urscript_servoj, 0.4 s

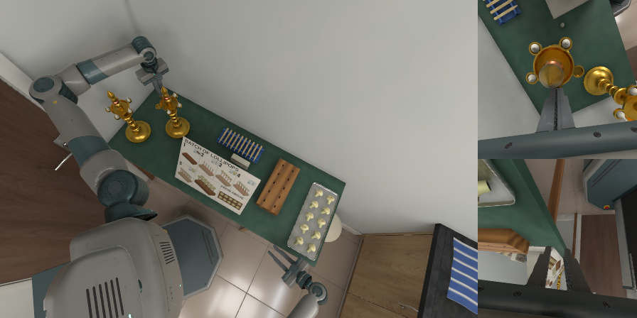R joints 29 30 -35 80 94 -89 91, 515 -120 84, -31 76 -57, -92 -38 0, 26. L joints 94 115 -94 100 88 -89 -83, 234 763 299, 0 0 -100, -92 -39 0, 2. Torso joints 860. Base. Camera 284 30 1227, 19 29 -94, 93 -35 9
servoj([0.5059, 0.5181, -0.6154, 1.3967, 1.6480, -1.5540, 1.5916]) # right
rq_move(203) # right
servoj([1.6341, 2.0153, -1.6405, 1.7443, 1.5428, -1.5619, -1.4431]) # left
rq_move(251) # left
set_torso([0.860])
set_base([0.000, 0.000, 0.0000])

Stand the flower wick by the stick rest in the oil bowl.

servoj([1.6319, 2.0149, -1.6569, 1.7428, 1.5399, -1.5424, -1.4439]) # left
rq_move(215) # left
set_base([0.000, 0.000, -0.0001])
